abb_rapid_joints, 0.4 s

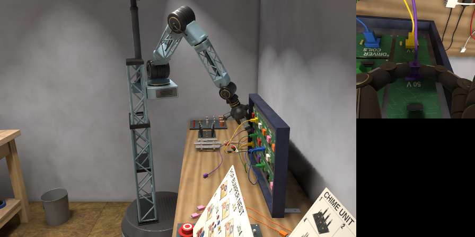R joints 79 50 32 118 -16 2 -121, 529 -447 197, 46 -1 -89, 19 98 9, 13, tips 0 -20 159, 30 122 160, 0 15 160, -30 121 160. Torso joints 750. Base. Camera -142 -1966 753, 16 95 -28, 98 -18 -5
MoveAbsJ [78.6,49.7,31.8,118.0,-16.5,1.9,-121.3], vmax, fine, tool0;
g_MoveTo 12.6;
Set_thumb [0.0,-20.5,158.6];
Set_index [30.3,121.9,159.5];
Set_middle [0.0,15.4,159.6];
Set_ring [-30.3,121.0,160.4];
Set_torso [749.7];
Set_base [0.0,0.0,0.0];

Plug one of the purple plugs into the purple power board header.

MoveAbsJ [77.8,50.8,32.0,115.5,-16.9,4.8,-121.6], vmax, fine, tool0;
g_MoveTo 0.0;
Set_thumb [0.0,3.7,142.6];
Set_index [30.3,127.0,154.3];
Set_middle [0.0,-18.5,133.6];
Set_ring [-30.3,113.9,166.7];
Set_base [-0.1,0.0,0.0];
